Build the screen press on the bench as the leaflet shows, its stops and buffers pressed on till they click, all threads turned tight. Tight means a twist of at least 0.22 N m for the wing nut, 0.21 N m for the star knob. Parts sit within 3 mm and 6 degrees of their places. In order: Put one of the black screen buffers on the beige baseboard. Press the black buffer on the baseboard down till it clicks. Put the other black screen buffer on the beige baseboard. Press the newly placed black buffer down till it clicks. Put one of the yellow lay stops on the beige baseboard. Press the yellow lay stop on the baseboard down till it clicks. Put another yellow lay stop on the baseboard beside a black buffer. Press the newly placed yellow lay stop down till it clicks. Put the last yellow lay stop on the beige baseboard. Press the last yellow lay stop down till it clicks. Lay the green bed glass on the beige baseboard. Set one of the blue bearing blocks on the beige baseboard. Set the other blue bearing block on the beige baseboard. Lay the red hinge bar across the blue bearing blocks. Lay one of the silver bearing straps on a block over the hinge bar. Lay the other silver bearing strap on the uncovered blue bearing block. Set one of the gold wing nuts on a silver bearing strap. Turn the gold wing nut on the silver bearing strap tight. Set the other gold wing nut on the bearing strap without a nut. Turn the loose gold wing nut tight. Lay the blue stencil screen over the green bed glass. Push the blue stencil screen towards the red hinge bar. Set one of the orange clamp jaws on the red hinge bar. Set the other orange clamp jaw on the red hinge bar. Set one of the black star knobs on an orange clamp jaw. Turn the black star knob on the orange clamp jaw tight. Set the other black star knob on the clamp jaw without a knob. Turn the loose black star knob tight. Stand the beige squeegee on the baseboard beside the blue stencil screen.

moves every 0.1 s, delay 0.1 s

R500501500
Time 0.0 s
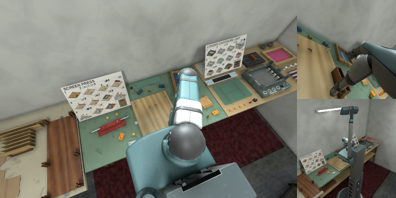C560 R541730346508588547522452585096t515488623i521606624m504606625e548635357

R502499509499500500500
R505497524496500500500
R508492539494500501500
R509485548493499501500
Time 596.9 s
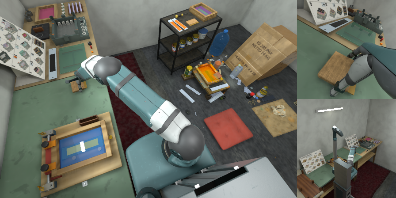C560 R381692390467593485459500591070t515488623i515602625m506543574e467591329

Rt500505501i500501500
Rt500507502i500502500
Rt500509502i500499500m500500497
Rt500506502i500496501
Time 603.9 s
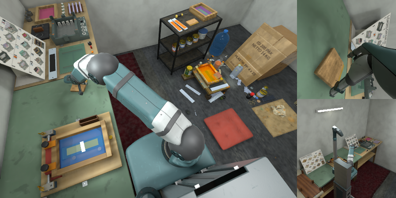C560 R383683388498589545402490515071t515487623i515604624m506544574e467582323

R509495503485520515500
R509497503485520515500
R509498504485520516500
R510499504484520516500
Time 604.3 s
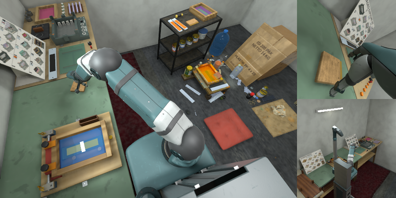C560 R386681388488596526414477546072t516487623i515605624m506544574e470578324

R510500503484519516500
R510500503485519516500
R510501503485519517500
R510502503485519517500
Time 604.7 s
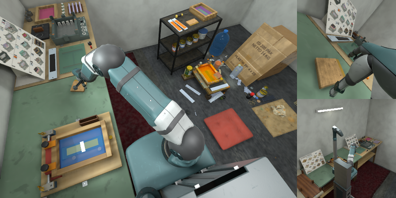C560 R389680389470595510438473573072t516487623i515605624m506544574e472576326

R510503502484518517500
R510504502484518517500
R510506502484518518500
R511508502484517518500
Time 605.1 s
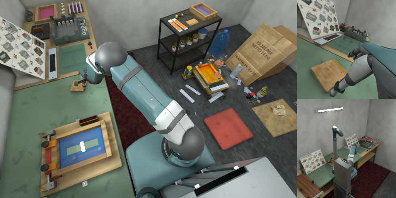C560 R392680390449586500466480592072t516487623i515605624m506544574e473576327

R510509501485516517500
R508511501487514515500
R507514501490511512500
R504511501495506507500
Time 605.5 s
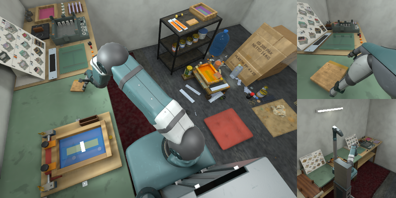C560 R395683390429570497492495600072t516487623i515605624m506544574e474578329

hold
hold
hold
R490505499500499500500
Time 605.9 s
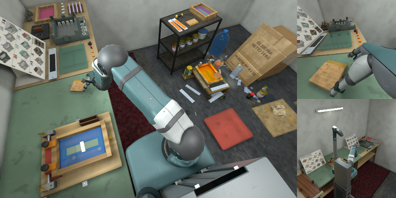C560 R396685390425566498497500600072t516487623i515605624m506544574e473580330

R479509498499498500500
R475513497499497499500
R477513497500497500500
R482512499500498500500
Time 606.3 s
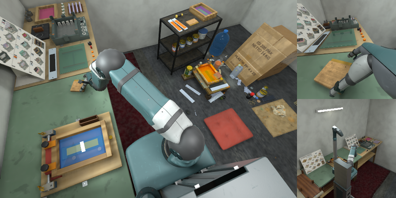C560 R389688389425566495494501600072t516487623i515605624m506544574e470585329

R486511499500498500500
R492508499
hold
hold
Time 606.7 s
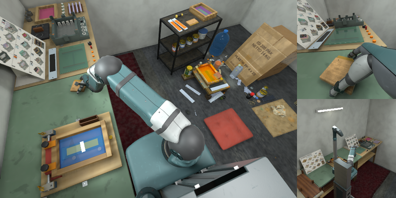C560 R383692389425566494492500600072t516487623i515605624m506544574e468591329

Rt500505501i500495501
Rt500501500
Ri500494501
Rt499508502i500499500
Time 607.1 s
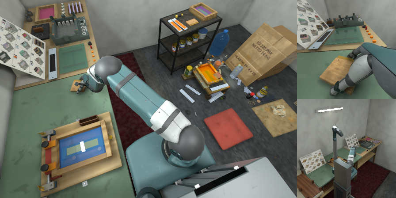C560 R383692389425566494492500600068t516489623i515600625m506544574e468591329

Rt500512503i500499500m500500497
hold
Ri499499500m500500497
Rt500509502m500500497
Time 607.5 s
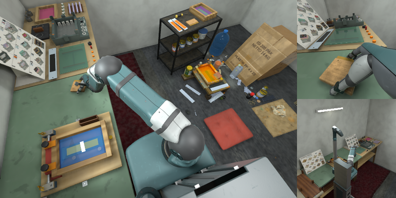C560 R383692389425566494492500600067t516489623i516599626m506544572e467591329

Rm500500497
R499502500500500499500
R498501501501496492500m500500497
R497500501502492484500
R496499501503488479500
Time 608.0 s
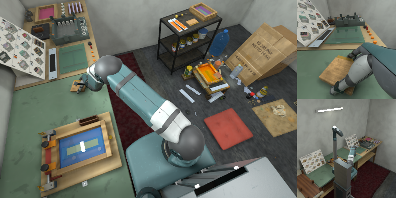C560 R383692389431571492488500599067t516490623i515600626m506544568e468590329

R496499501504485478500
R495499500506483479500
R495499500506482480500
R495500499507481481500
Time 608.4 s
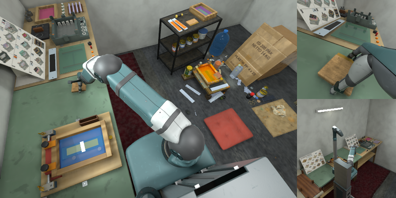C560 R382692389458589486467499594067t516490624i515600625m506544567e468589328

R496500499508480483500
R496500498509479485500
R496501498510478486500
R496501498510478487500
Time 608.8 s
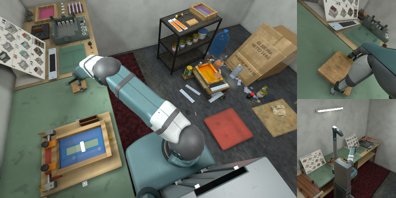C560 R382692389484598489441500581066t516491624i515600625m506544567e467591328

R497501497511478488500t498508502i501497501
R497502497512478489500
R498502497512478490500
R499502497513478491500
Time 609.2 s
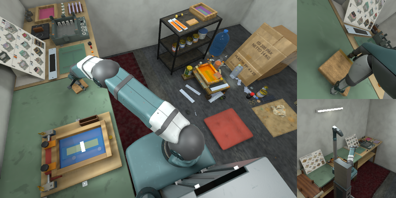C560 R382692389502600503418500558066t515491624i515601625m506544567e465593327

R499502496514478493500
R499503496515478494500
R499503496516478494500
R500503496517479495500
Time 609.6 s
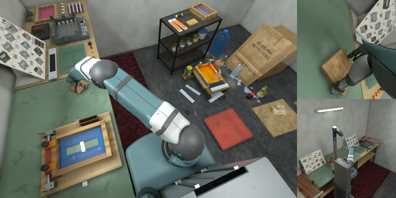C560 R382692388508596526404500530066t515491624i515601625m506544567e464592326

R501503496518481497500
R501504497517483498500
R501504497514487498500
R501503498508493499500t501506501
